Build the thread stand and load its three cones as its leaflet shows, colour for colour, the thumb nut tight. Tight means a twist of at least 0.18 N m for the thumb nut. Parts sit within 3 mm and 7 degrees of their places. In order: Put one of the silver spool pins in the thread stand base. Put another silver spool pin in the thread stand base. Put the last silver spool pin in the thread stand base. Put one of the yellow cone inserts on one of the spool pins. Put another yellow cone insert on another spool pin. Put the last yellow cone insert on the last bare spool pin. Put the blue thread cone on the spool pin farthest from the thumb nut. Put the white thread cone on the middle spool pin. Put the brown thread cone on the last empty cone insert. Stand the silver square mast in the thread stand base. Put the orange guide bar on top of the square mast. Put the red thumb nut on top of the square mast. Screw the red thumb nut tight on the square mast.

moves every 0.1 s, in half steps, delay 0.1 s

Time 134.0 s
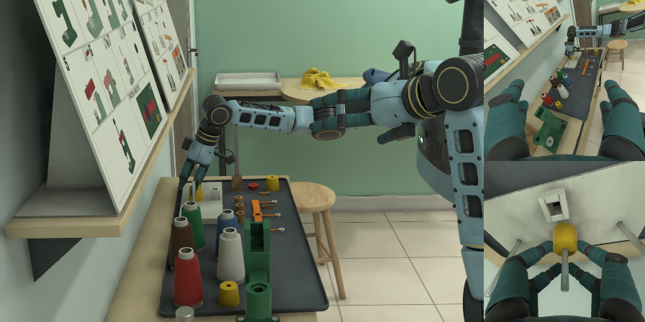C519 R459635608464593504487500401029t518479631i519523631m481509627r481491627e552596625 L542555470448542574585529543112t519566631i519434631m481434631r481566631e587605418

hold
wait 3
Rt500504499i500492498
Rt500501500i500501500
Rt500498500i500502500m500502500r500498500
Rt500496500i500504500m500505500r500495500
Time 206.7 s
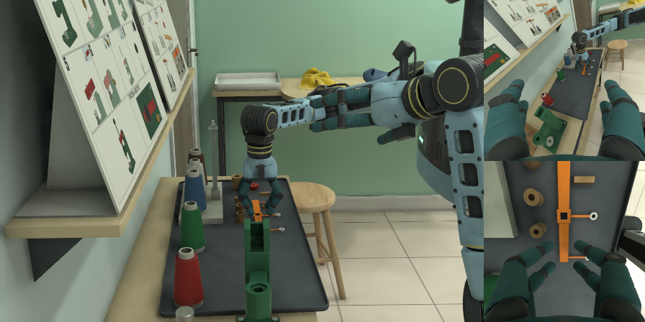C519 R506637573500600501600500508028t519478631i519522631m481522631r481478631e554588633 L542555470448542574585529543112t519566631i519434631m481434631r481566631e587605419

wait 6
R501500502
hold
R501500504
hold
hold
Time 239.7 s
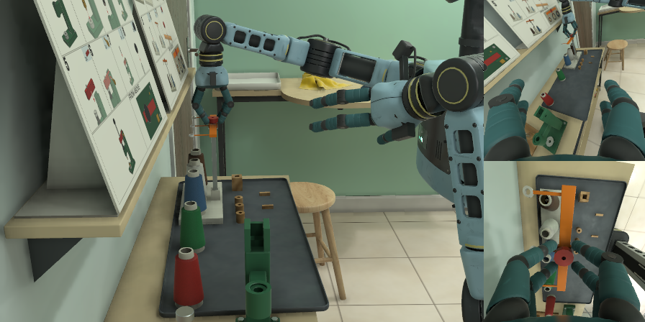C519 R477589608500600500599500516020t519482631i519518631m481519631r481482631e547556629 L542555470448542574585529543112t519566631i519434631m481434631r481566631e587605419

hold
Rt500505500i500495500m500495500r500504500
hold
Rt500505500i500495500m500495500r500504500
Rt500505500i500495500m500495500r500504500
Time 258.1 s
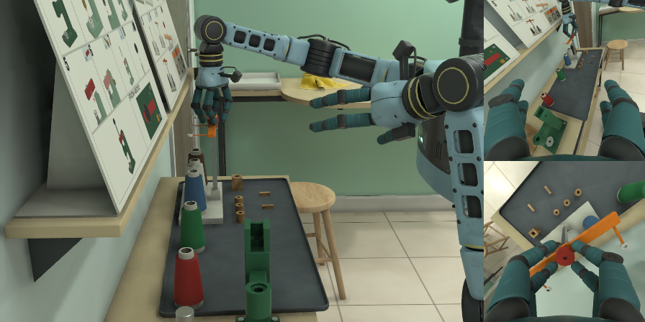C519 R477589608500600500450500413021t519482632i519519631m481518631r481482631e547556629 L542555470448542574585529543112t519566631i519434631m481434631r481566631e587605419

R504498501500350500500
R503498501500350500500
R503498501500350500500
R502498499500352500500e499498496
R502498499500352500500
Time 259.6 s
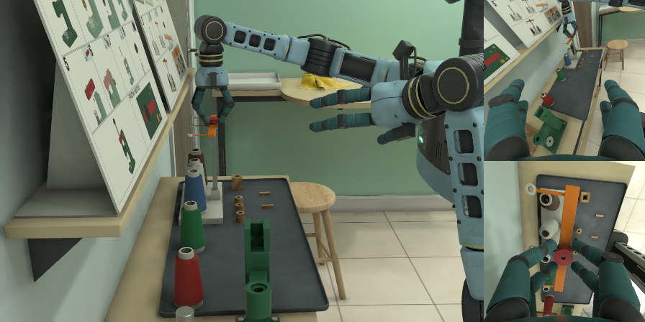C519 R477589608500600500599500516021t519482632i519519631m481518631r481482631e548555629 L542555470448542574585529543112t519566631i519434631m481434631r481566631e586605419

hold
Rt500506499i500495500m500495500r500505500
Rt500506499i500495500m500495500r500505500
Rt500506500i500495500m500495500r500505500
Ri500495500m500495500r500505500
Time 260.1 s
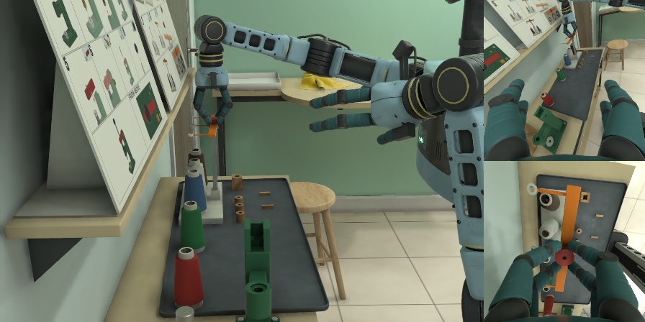C519 R477589608500600500599500516006t519490631i519512631m481512631r481488631e548555629 L542555470448542574585529543112t519566631i519434631m481434631r481566631e586605419

R502498499500506500500t499500500i500499500m500499500r500501500
R502500499500544500500t500503498i500494497m500493497r500506497
R502500499500586500500t500508496i500488494m500487494r500512494
R504500501500622500500t500511495i500484492m500484492r500516492
R504498501500640500500i500487494e499498498
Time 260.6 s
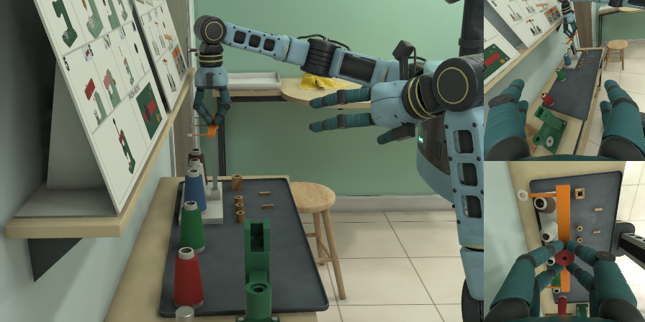C519 R477589608500600500600500491000t519492631i519508630m481509631r481492630e547555629 L542555470448542574585529543112t519566631i519434631m481434631r481566631e586605419

R504496501500646500500i500486494m500485493
R503496501500648500500
R502496499500650500500
R502496499500650500500e499496496
R504496499500650500500
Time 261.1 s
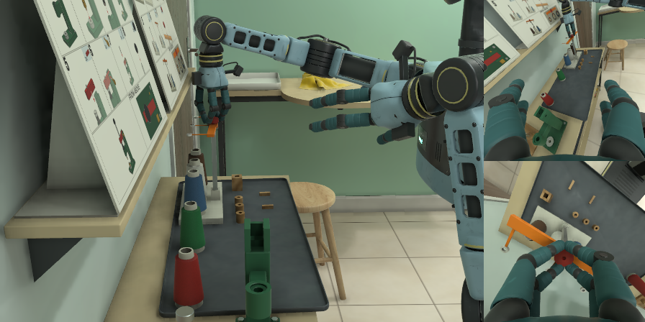C519 R477589608500600500549500413000t519494630i519507630m481508630r481492630e548556629 L542555470448543574585529543112t519566631i519434631m481434631r481566631e586605418

R504496501500650500500
R504498501500650500500
R503498501500650500500
R502498499500650500500e499496496
R502498499500650500500
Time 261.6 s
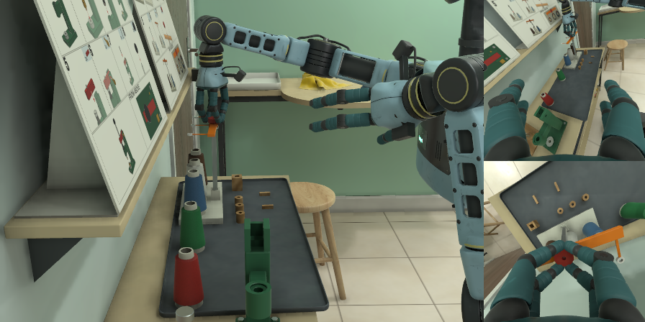C519 R477589608500600500445500416000t519494630i519507630m481508630r481492630e547556629 L542555470448542574585529543112t519566631i519434631m481434631r481566631e586605419

R502498499500650500500
R504498501498650501500
R504498501500648500500
R504498501500642500500e499496498
R503498501500606500500
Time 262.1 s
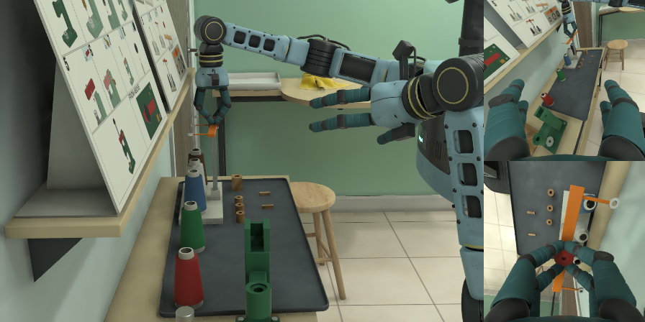C519 R477589608500600500400500490000t519494630i519507630m481508630r481492630e547555629 L542555470448542574585529543112t519566631i519434631m481434631r481566631e587605419

hold
hold
hold
hold
hold
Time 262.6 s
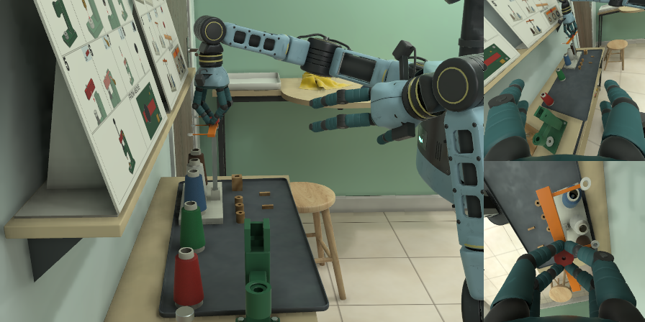C519 R477589608500600500404500526000t520494630i519507630m481508630r481492630e548555629 L542555470448543574585529543112t519566631i519434631m481434631r481566631e586605419

hold
Rt499503498i500493496m500492496r500508496
Rt499495500i500503499m500502499r500498499
Rt499489501i500510501m500509501r500491501
Rt499489501i500512501m500509501r500490501
Rt499491501i500511501m500509501r500490501
Rt500497501i500506501m500505501r500495501
R502498499i500501500m500501500r500499500
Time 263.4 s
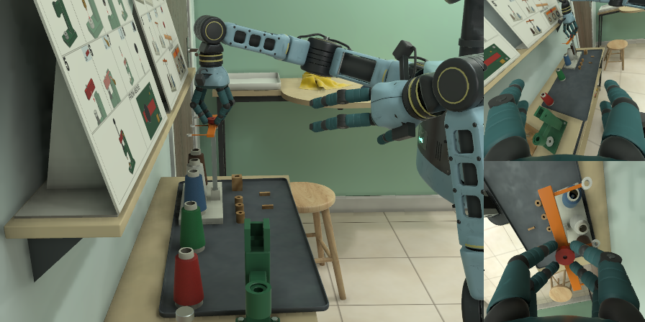C519 R477589608500600500404500526019t518482631i519517631m481517631r481483631e548555629 L542555470448542574585529543112t519566631i519434631m481434631r481566631e586605419

R502498499500494500500t500501500
R502498499500456500500i500499500r500501500
R503498501500414500500
R503500501500378500500
R503500501501360502500
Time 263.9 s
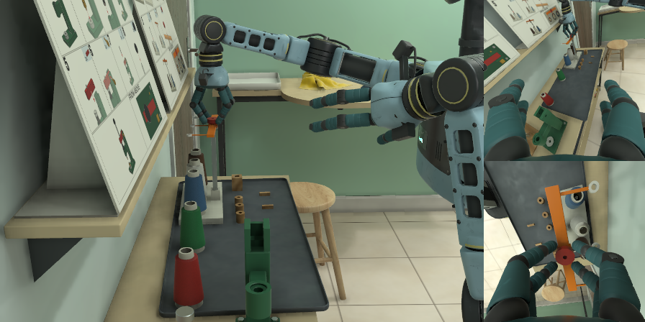C519 R477589608500600500400500510020t518482631i519519631m481518631r481481631e547555629 L542555470448542574585529543112t519566631i519434631m481434631r481566631e586605419

R502500499500354500500e501498497
R504498499500352500500
R504498499500352500500
R503500501500350500500
R503500501500350500500
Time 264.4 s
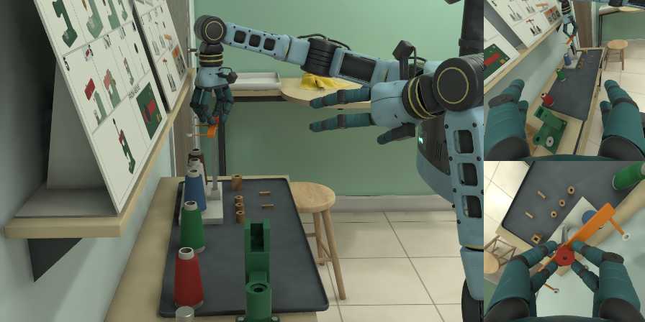C519 R477589608500600500434500425020t518482631i519518631m481518631r481482631e548555629 L542555470448542574585529543112t519566631i519434631m481434631r481566631e586605419

R503500501500350500500e499498498
R502498499500350500500
R502498499500350500500
R502498499500350500500
R503500501500352500500
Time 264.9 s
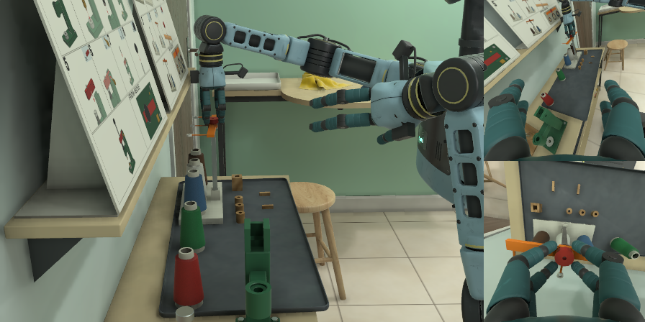C519 R477589608500600500528500404020t518482631i519518631m481518631r481482631e547555629 L542555470448542574585529543112t519566631i519434631m481434631r481566631e586605419

R503500501498352501500e500498500
R503498501498352501500
R503498501499350503500
R502498499501358502500
R502498499501394502500
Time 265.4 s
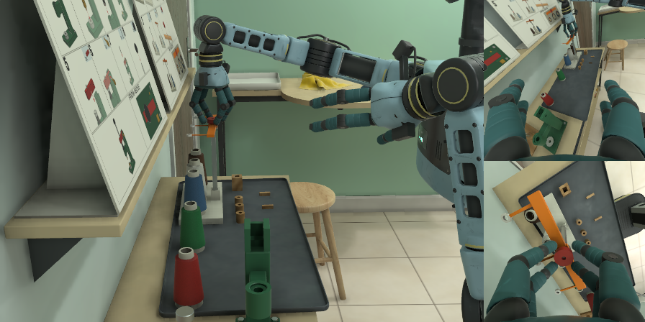C519 R477589608501600499595499470020t518482631i519518631m481518631r481482631e547555629 L542555470448542574585529543112t519566631i519434631m481434631r481566631e587605419

hold
R503500501500472500500
R504500501
hold
hold
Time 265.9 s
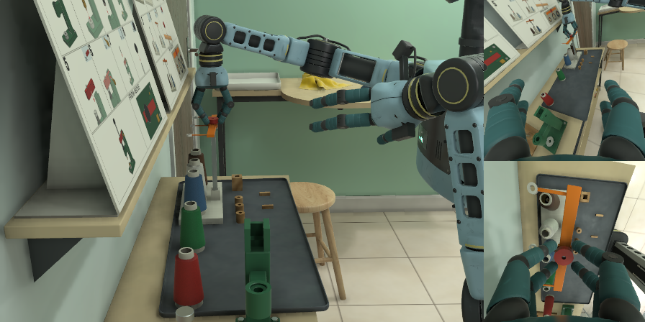C519 R477589608500600500599500516020t518482631i519518631m481518631r481482631e547556629 L542555470448542574585529543112t519566631i519434631m481434631r481566631e587605419

Rt500505500i500495500m500495500r500505500
hold
Rt500505500m500495500r500505500
Rt500506500i500495500m500495500r500505500
Ri500495500m500495500r500505500
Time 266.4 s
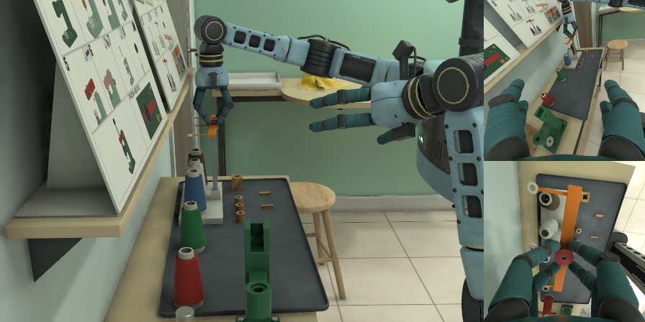C519 R477589608500600500599500517009t518488631i519513631m481513631r481487631e547556629 L542555470448542574585529543112t519566631i519434631m481434631r481566631e587605419

Rm500495500r500505500
Rt500503499i500497499m500496499r500504499
Rt500507496i500492496m500490495r500509495
Rt500511494i500486493m500485492r500515492
Ri500486493m500484492
R503496501500508500500
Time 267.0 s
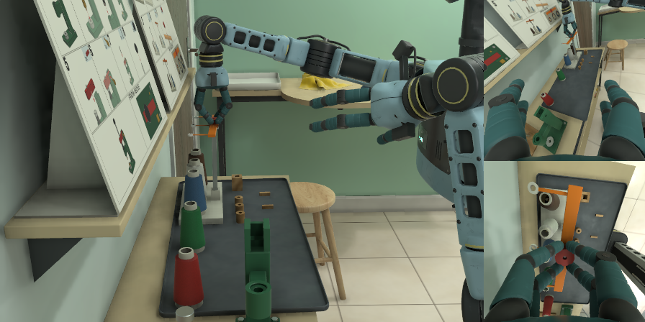C519 R477589608500600500599500517001t519492630i519509630m481509630r481492630e547556629 L542555470448543574585529543112t519566631i519434631m481434631r481566631e587605419

R502496499500542500500i500488494r500512494
R502496499500582500500e499494496
R502496499500616500500
R504496501500632500500
R504496501500640500500
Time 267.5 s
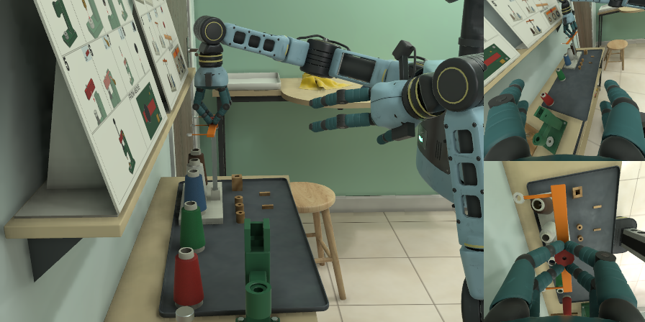C519 R477589608500600500597500476000t519493629i519507629m481508630r481493629e547555629 L542555470448542574585529543112t519566631i519434631m481434631r481566631e587605419

R504496501500642500500
R502498499500642500500e499496496
R502498499500642500500
R502498499500642500500
R504496501500636500500
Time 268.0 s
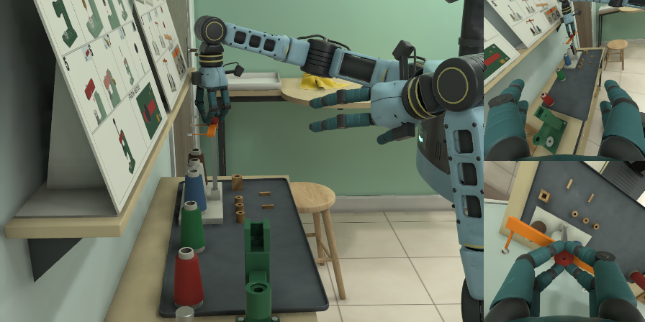C519 R477589608500600500538500407000t519494629i519507629m481508630r481493629e548555629 L542555470448543574585529543112t519566631i519434631m481434631r481566631e586605419

R503496501499600498500
hold
R503498501500526500500
R504498499
hold
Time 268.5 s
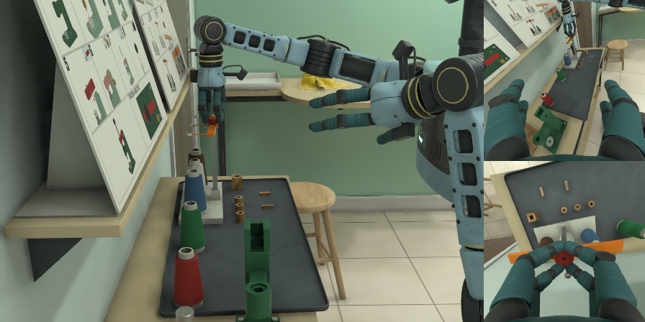C519 R477589608500600499486499401000t519494629i519507629m481508630r481493629e547556629 L542555470448543574585529543112t519566631i519434631m481434631r481566631e586605419

hold
hold
R503498501499538498500
R503498501499574498500e498492494
R504498501500606500500
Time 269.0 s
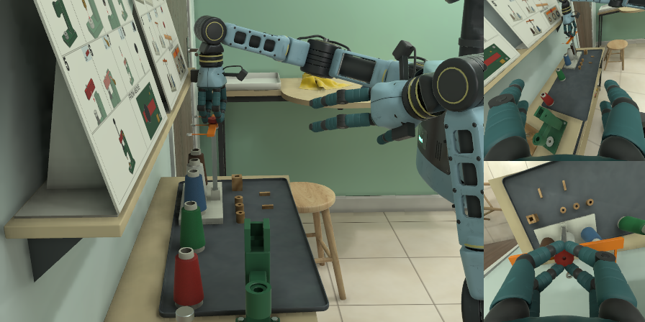C519 R477589608500600500477500403000t519494629i519507629m481508630r481493629e548556629 L542555470448542574585529543112t519566631i519434631m481434631r481566631e586605419

R504496499500620500500
R504496501500624500500
R503496501500626500500
R503498501500628500500
R504498499500628500500e499496498
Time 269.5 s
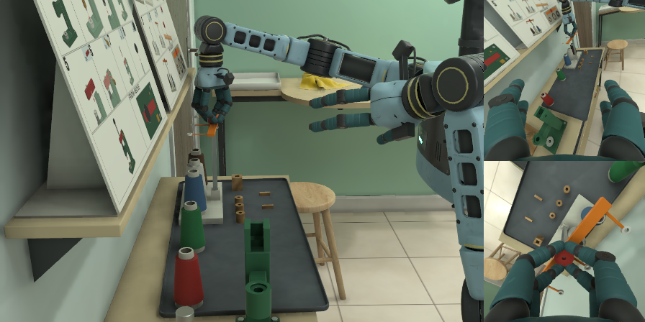C519 R477589608500600500415500448000t519494629i519507629m481508630r481493629e548555629 L542555470448543574585529543112t519566631i519434631m481434631r481566631e586605419

R504496499500628500500
R504496499500620500500
R503498501500590500500
hold
hold
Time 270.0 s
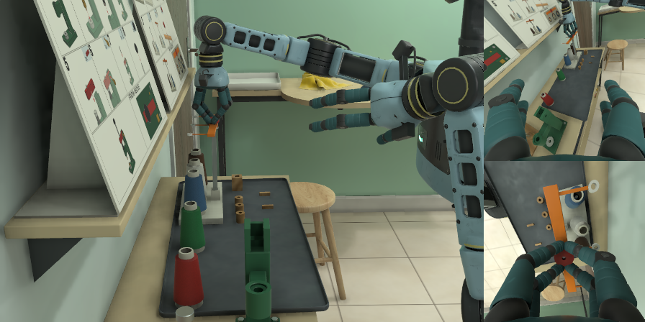C519 R477589608500600500402500521000t519494629i519507629m481508630r481493629e548555629 L542555470448543574585529543112t519566631i519434631m481434631r481566631e586605419

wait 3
Rt499507497i500489495m500487494
Rt499503499i500494497m500492496r500507497
Rt499494501i500504501m500502500r500497500
Rt499489502i500510502m500509501r500490502
Rt499489502i500511502m500510501r500490502
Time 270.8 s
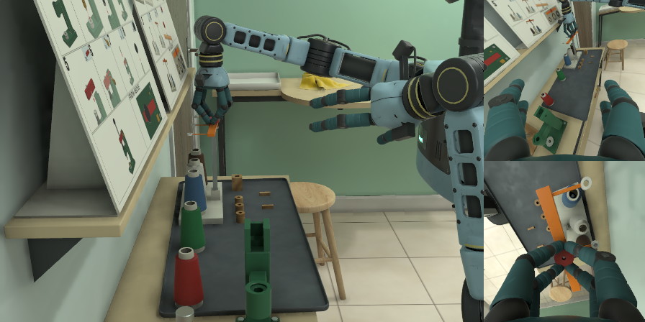C519 R477589608500600500404500526001t519491630i519508629m481510630r481491630e548555629 L542555470448542574585529543112t519566631i519434631m481434631r481566631e586605419

Rt499490501i500510502r500490501
R504498499t499493501i500505501m500504501
Rt500499500i500501500m500501500r500498500
R502498499500494500500t500502500r500501500
R502498499500456500500
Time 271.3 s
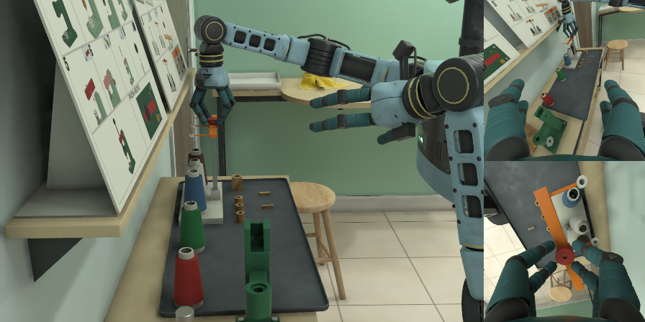C519 R477589608500600500404500526023t518479631i519519631m481518631r481480631e548555629 L542555470448542574585529543112t519566631i519434631m481434631r481566631e586605419

R503498501500414500500
R503500501498378501500
R503500501498360501500e499498498
R503500501500354500500
R503498501500352500500
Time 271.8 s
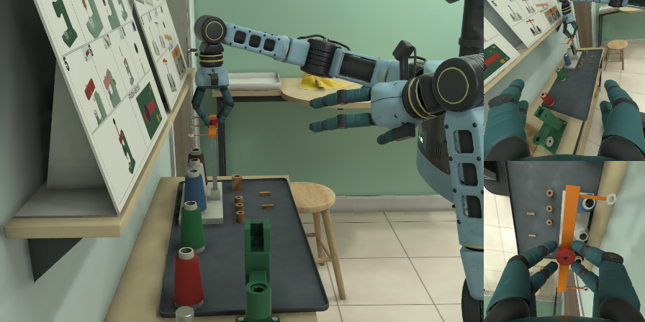C519 R477589608500600499403500474020t518482631i519518631m481518631r481482631e548556629 L542555470448542574585529543112t519566631i519434631m481434631r481566631e586605419

R502498499500352500500
R502498499500350500500
R502500499500350500500e499498496
R502498499501350502500
R503498501501350502500
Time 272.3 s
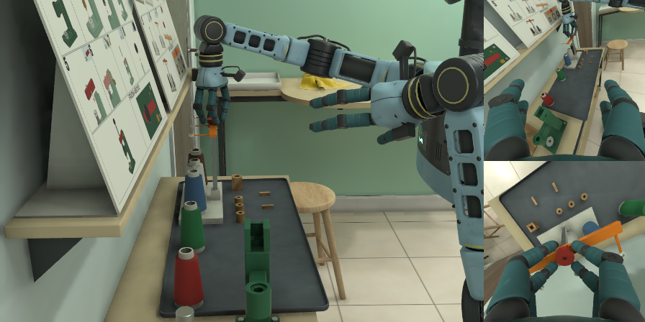C519 R477589608500600500469500405020t518482631i519518631m481518631r481482631e547556629 L542555470448543574585529543112t519566631i519434631m481434631r481566631e586605419

R503498501500352500500
R503500501500352500500e499498498
R502500499500350500500
R502500499500350500500
R504498499500350500500
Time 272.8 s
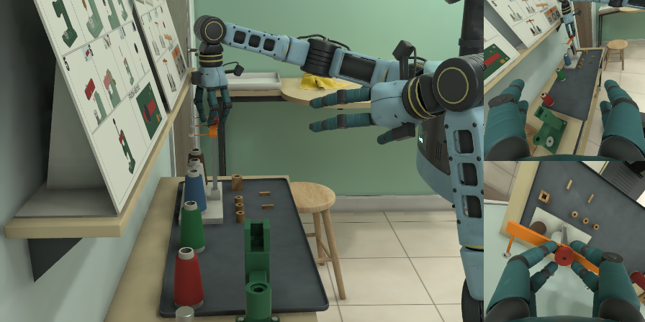C519 R477589608500600500562500422020t518482631i519518631m481518631r481482631e547555629 L542555470448542574585529543112t519566631i519434631m481434631r481566631e586605419

R504498501500350500500
R503498501499358503500e500498500
R503500501499394503500
hold
hold
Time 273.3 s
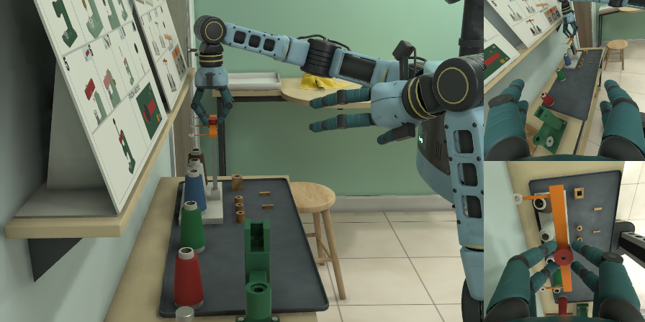C519 R477589608500600500600500505020t518482631i519518631m481518631r481482631e547555629 L542555470448543574585529543112t519566631i519434631m481434631r481566631e586605419

hold
hold
hold
Rt500505500i500495500m500495500r500505500
hold
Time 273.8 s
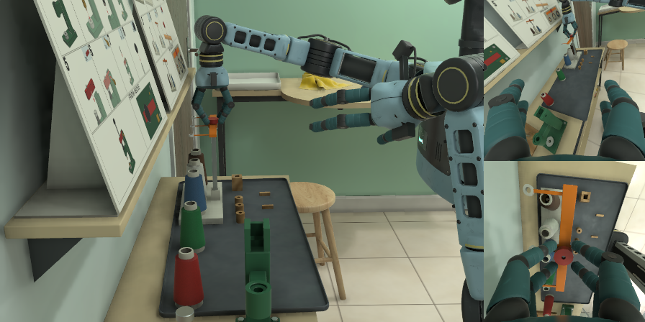C519 R477589608500600499599500516020t518482631i519518631m481518631r481482631e548555629 L542555470448542574585529543112t519566631i519434631m481434631r481566631e586605418

Rt500506500r500505500
Rt500506500i500495500m500495500r500505500
Rt500506500i500495500m500495500r500505500
Rt500501500m500500501r500505500
R502498499502506499500t500503499i500497499m500497499r500503499
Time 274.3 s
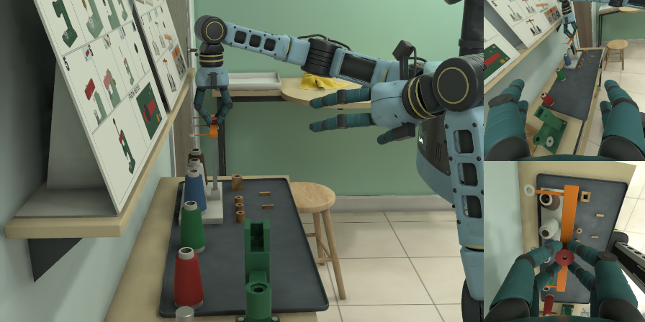C519 R477589608500600499599500516005t518490632i519511631m481513632r481489632e548555629 L542555470448542574585529543112t519566631i519434631m481434631r481566631e586605418

R502498499502546499500t500506497i500492496m500490496r500509496
R502498499500592500500t500510495i500486493m500484493r500514493
R503498501500628500500t500510495i500485493m500484492r500515492
R504498501500646500500e500498500
R504498501500654500500i500488494r500513494
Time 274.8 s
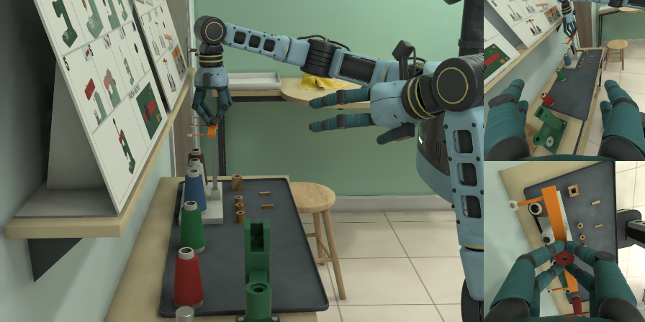C519 R477589608500600500596500471000t519494630i519508630m481509630r481492630e547556629 L542555470448543574585529543112t519566631i519434631m481434631r481566631e586605418

R504496499500648500500
R502496499500612500500
hold
hold
hold
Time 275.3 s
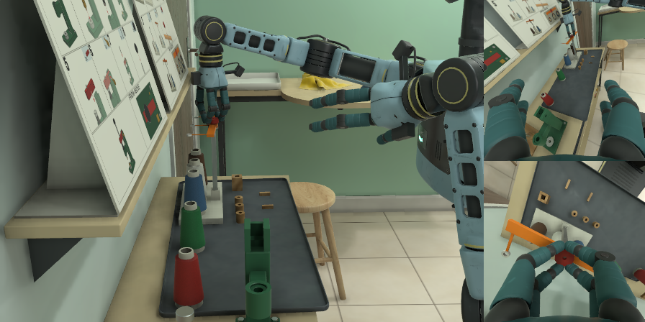C519 R477589608500600500549500413000t519494630i519508630m481508630r481492630e547556629 L542555470448542574585529543112t519566631i519434631m481434631r481566631e587605419

hold
R504498501
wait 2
R504496501500548500500
R502496499500594500500e498494494
R502498499500632500500
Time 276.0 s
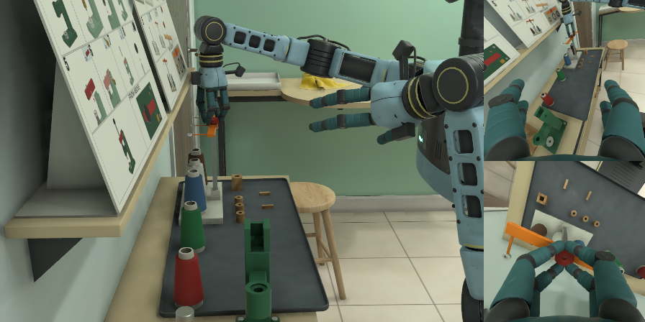C519 R477589608500600500538500407000t519494630i519508630m481508630r481492630e547556629 L542555470448543574585529543112t519566631i519434631m481434631r481566631e587605419

R502498499500648500500
R504496499500654500500
R504496501500650500500e499498498
R504496501498612501500
hold
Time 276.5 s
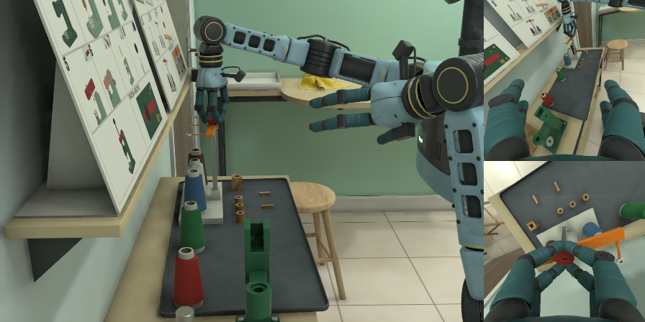C519 R477589608500600500454500411000t519494630i519506629m481509630r481494629e547556629 L542555470448543574585529543112t519566631i519434631m481434631r481566631e586605419

R504496501498530501500
hold
Rt499507497i500491496m500486494
hold
R504496499500510500500
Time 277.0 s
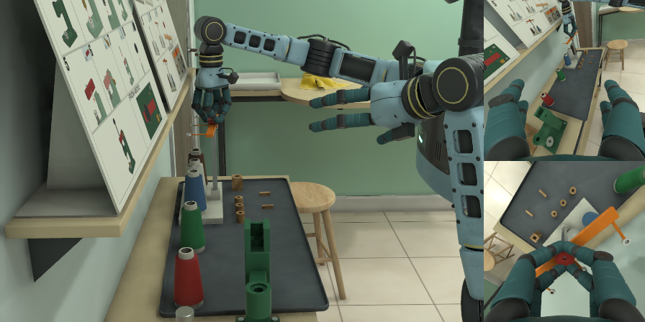C519 R477589608500600499431500428000t519495629i519504628m481509630r481496629e548555629 L542555470448543574585529543112t519566631i519434631m481434631r481566631e586605419

R502496499500548500500r500510495
R504496499502592499500
R504496501500630500500e497496497
R504496501500640500500
R503496501500610500500
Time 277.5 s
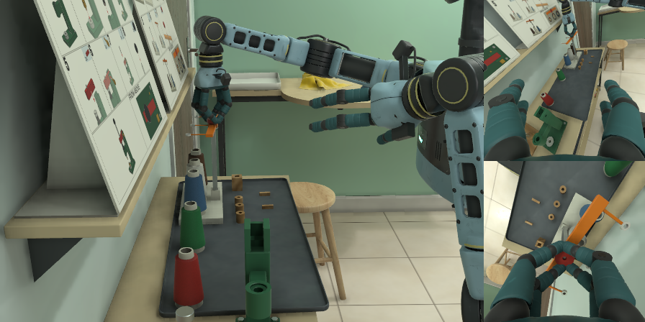C519 R477589608500600500406500466000t519495629i519503628m481509630r481496629e548555629 L542555470448543574585529543112t519566631i519434631m481434631r481566631e586605419

hold
R504496501500532500500
Rt500508496i500493496
Rm500485493
hold
